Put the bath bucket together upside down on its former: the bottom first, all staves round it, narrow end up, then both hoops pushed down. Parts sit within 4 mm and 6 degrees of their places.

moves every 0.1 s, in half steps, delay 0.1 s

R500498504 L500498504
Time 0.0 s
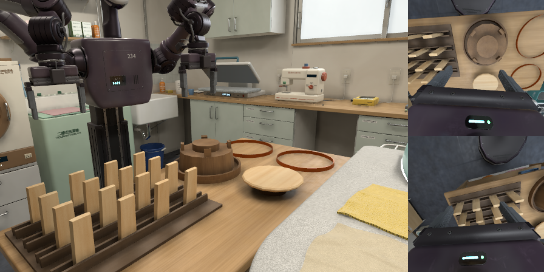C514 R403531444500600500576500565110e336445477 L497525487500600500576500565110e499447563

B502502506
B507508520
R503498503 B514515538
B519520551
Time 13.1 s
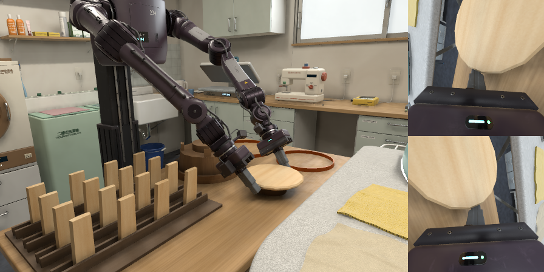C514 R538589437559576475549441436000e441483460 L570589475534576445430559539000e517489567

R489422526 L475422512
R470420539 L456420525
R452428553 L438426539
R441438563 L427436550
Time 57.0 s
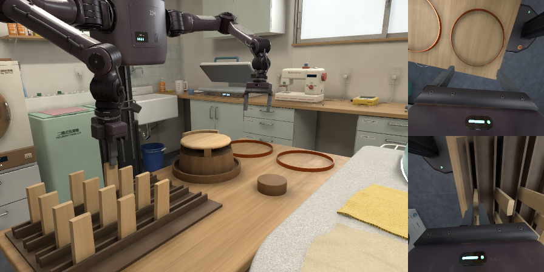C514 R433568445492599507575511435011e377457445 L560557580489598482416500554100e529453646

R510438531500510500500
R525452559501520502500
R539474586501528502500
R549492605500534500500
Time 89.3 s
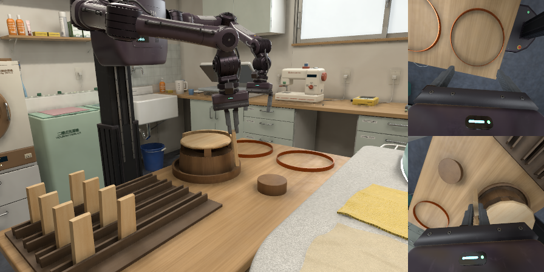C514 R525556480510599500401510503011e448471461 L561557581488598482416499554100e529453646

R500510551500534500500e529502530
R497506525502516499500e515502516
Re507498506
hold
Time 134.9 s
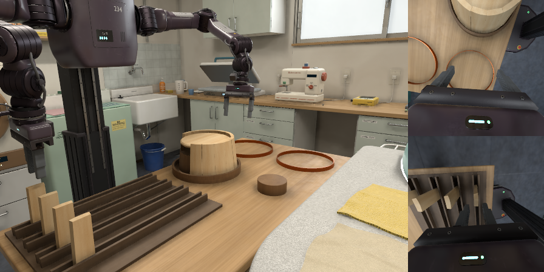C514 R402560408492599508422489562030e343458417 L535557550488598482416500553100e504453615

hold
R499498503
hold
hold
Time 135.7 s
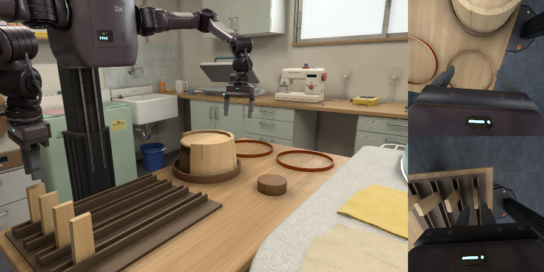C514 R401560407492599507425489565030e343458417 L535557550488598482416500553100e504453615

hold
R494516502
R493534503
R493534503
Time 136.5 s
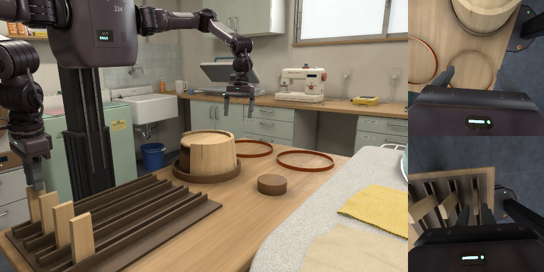C514 R400568407492599507425489565030e345459416 L535557550488598482416499553100e504453615

hold
R496498501500498500470
hold
R498500501
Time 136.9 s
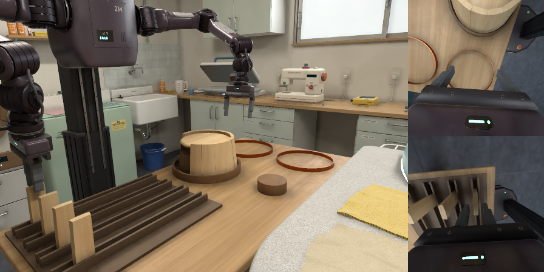C514 R400568407492599507424489564030e345459416 L535557550488598482416499553100e504453615

hold
hold
hold
hold
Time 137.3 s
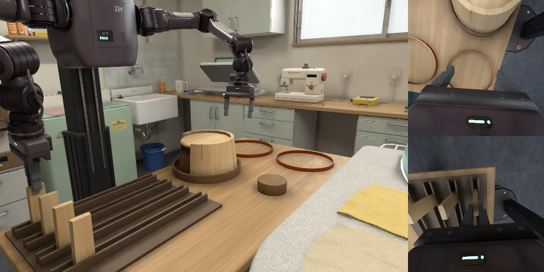C514 R400568407492599507424489564011e345459416 L535557550488598482415499553100e504453615

hold
R499468503
R504438505500498500500
R524438523500488500500
R548454548500474500500
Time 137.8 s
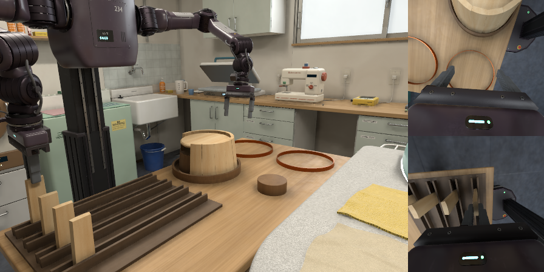C514 R400561407492599507424489564011e342458417 L535557550488598483416499554100e504453615

R573478566500460500500
R588496580500452500500e602492465
R592504584500450500500e621492469
R592502584500450500500e628496481
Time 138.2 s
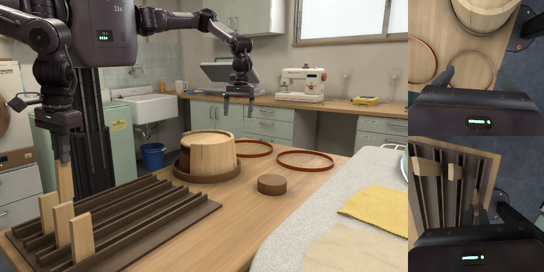C514 R415556421490599504409489540011e356457412 L535557550488598482415500553100e504453615

R591502587502450499500e632500492
R591502587501450497500e633502505
R591504585499450498500e636504519
R592504583500450500500
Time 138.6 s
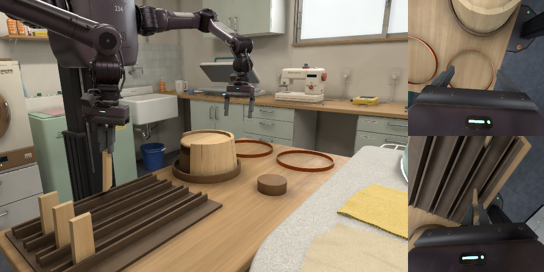C514 R436557440489599500401489502011e384456411 L535557550488598482416499553100e504453615

R592502584502448499500
R592502584501450497500e624484560
R592504583501450497500e619478570
R589502581499450498500
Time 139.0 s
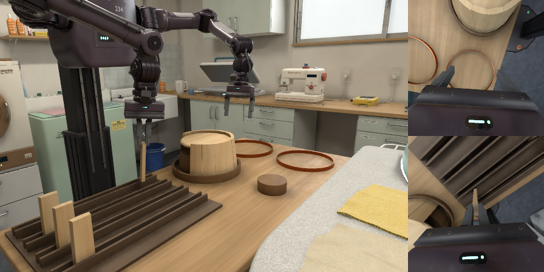C514 R457558458490599497407489464011e413456420 L535557550488598482415499553100e504453615

R584504579499452498500
R579502572500456500500
R563500557502464499500
R544500541501476497500
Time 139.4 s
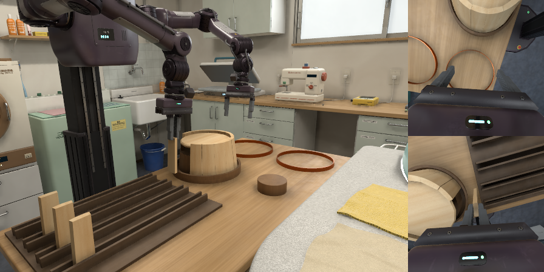C514 R477559476491599493427489433011e434455438 L535557550488598482415499553100e504452615

R521500520501488497500
hold
hold
hold
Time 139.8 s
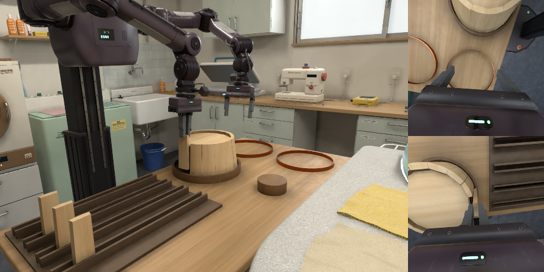C514 R484559482493599493435490425011e438456445 L535557550488598482415499553100e504452615

hold
hold
R503504503501500504500
R510512505503500507500
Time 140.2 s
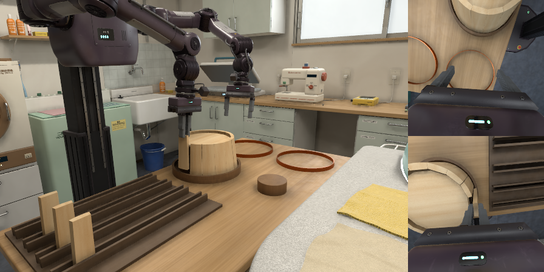C514 R484559482493600493435490425011e438456445 L535557550488598482416500554100e504452615

R508520503502500506500
R503522501
R500518500
R500514500
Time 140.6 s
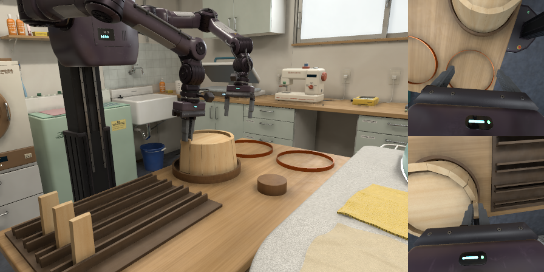C514 R486563483489599494435488424011e440459448 L535557550488598482415499553100e504452615

R498510501
R497506499500500500510
R497500499500500500508
R497498499
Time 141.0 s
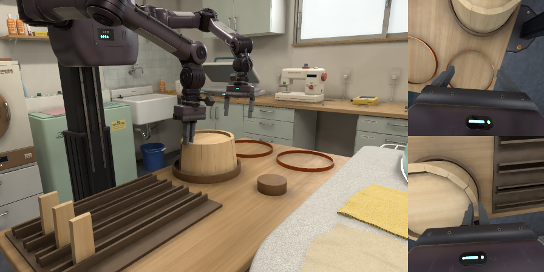C514 R486566482489599494436489424011e441461449 L535557550488598482416500553100e504452615

hold
hold
hold
hold
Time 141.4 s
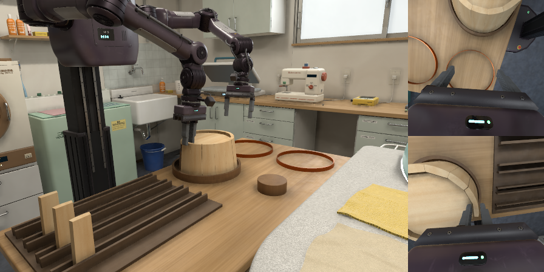C514 R486566482489599494436489424019e441461449 L535557550488598482415499553100e504452615

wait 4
R497498497
hold
hold
hold
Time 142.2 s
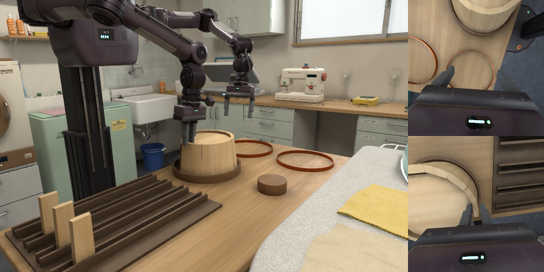C514 R486566482489599494436489424019e441460449 L535557550488598482416499553100e504452615

R497474499
R493452492500506500511
R466458462500522500500e474474454
R437476426499538498500e446482420
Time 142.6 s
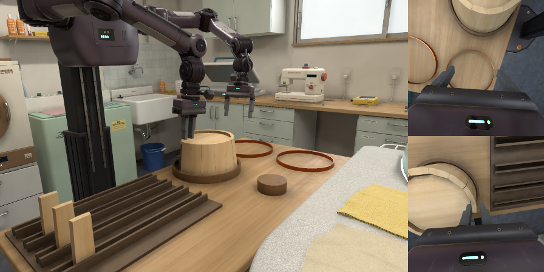C514 R485559481489599495432489427019e440458447 L535557550488598482416499554100e504452615

R424486407499546498500e428492408
R418490403500548500500e418496416
R418494405500548500500e413494424
R422494408497548499500
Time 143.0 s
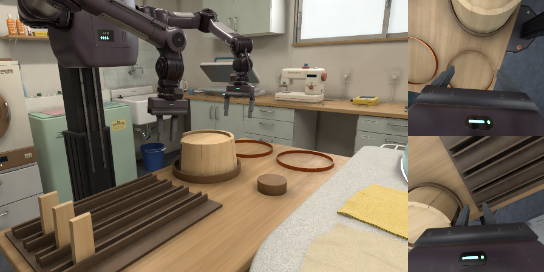C514 R469557460489599498411489455030e424455428 L535557550488598482416500554100e504452615

R422496408498548501500
R421498406498548501500
R420498404498548501500
R418502403498548501500
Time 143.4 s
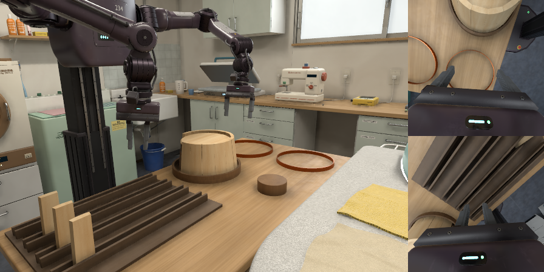C514 R452556439489599501401489491030e401454415 L535557550488598482415499553100e504452615

R418506405498548501500e405500481
R421506406498548501500e411498487
R423506405497548499500e418502497
R421508406498548501500
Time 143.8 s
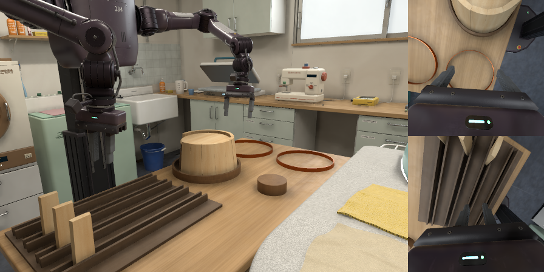C514 R435557418490599504405489528030e378454410 L535557550488598482415500553100e504453615

R422510410498546501500
R430506413498544501500
R444506434498534501500
R462504457498522501500
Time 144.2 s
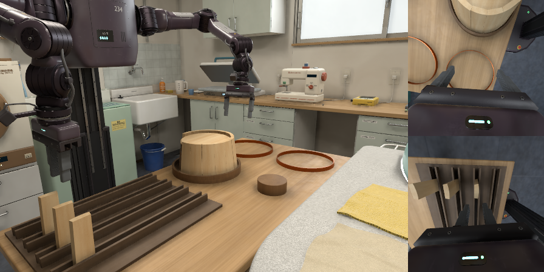C514 R419559398491599506420489559030e362456411 L535557550488598482415500553100e504453615

R482500481500512500500
hold
R499498503
hold
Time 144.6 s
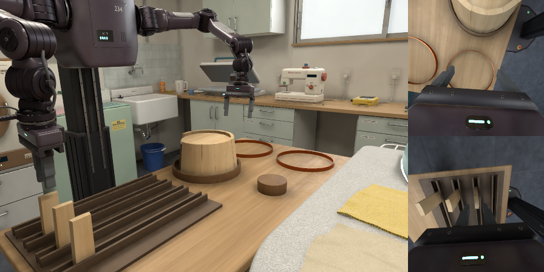C514 R415560394492599507425489565030e359456412 L535557550488598482415499553100e504453615

hold
hold
R499498503
R501498504
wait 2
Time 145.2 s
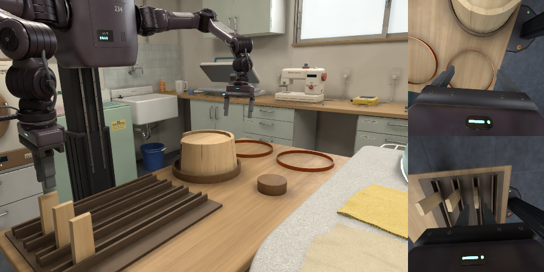C514 R415560394492599507425489565030e359456412 L535557550488598482416499553100e504453615

hold
R494518502
R493536503500498500500
R493534505
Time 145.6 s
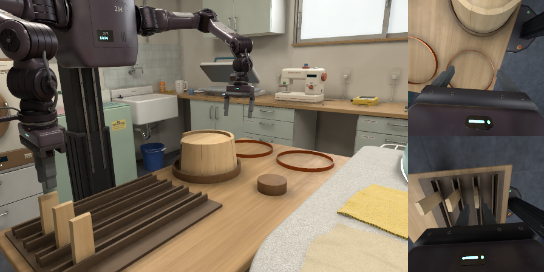C514 R415561394492599507425489565030e359457411 L535557550488598482416500553100e504453615

R495524504
R494516502
R496506501
hold
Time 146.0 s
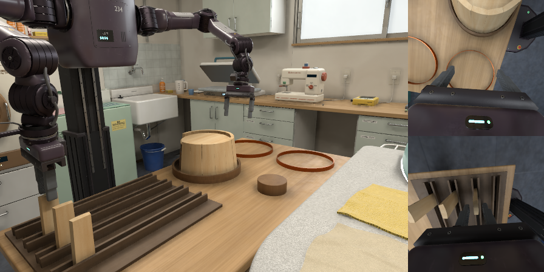C514 R414568395492599507424489564030e361459411 L535557550488598482416499553100e504453615

R499500503500500500470
hold
R498500501
hold
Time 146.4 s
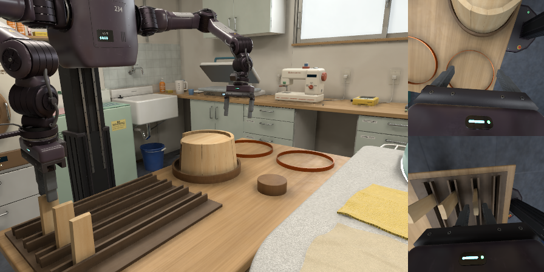C514 R414568395492599507424489564026e361459411 L535557550488598482415500553100e504453615

hold
hold
hold
hold
R498468501e497486499
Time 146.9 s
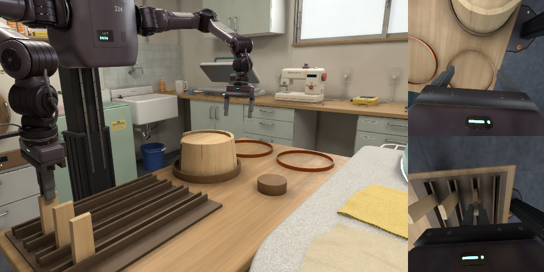C514 R414568395492599507424489564011e361459411 L535557550488598482416499553100e504453615

R502438506498498501500e489480504
R519438533500488500500e498482501
R535456564500478500500e518488497
R555476586500470500500e542492492
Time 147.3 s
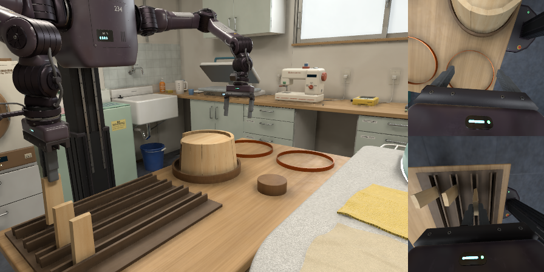C514 R417557400492599506420490559011e359455412 L535557550488598483416500553100e504453615

R567494603500466500500e569494491
R570504608501462502500
R568506609500462500500
R568504609502462499500
